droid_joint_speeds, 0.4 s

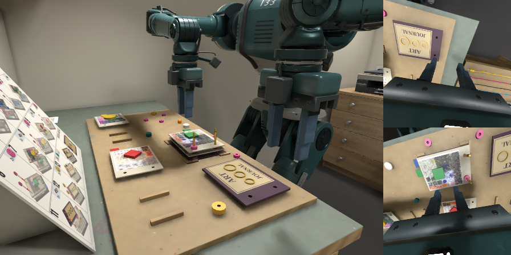R joints 92 3 -99 91 -88 81 -93, 396 70 926, 1 0 -100, -1 100 0, 30. L joints 91 85 -95 116 -92 86 -149, 365 398 942, 0 0 -100, 1 100 0, 48. Torso joints 396. Base. Camera 664 649 1097, -42 -85 -32, -90 45 -1

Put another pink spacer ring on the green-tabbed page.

[0.02, 0.73, -0.21, 0.67, -0.15, -0.18, -0.05, 0.73, 0.01, 0.00, 0.01, 0.00, 0.01, 0.01, 0.00, 0.56, -0.004, 0.000, 0.000, 0.000]
